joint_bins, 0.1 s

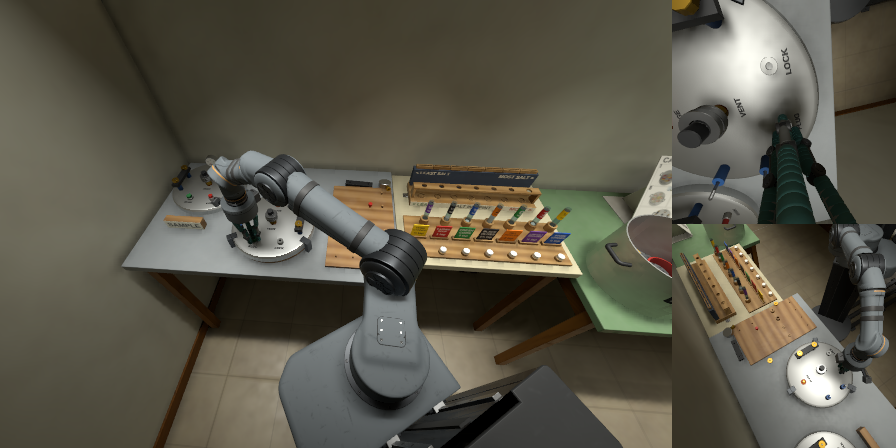R joints 35 -62 69 51 -19 70 100, 632 136 70, 0 0 -100, -100 4 0, 19. Torso joints 823. Base. Head -28 51. Camera 5 132 831, 56 -29 -78, -47 -88 0

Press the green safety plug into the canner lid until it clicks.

129 127 126 129 128 129 128 23 128 128 128 128 128 128
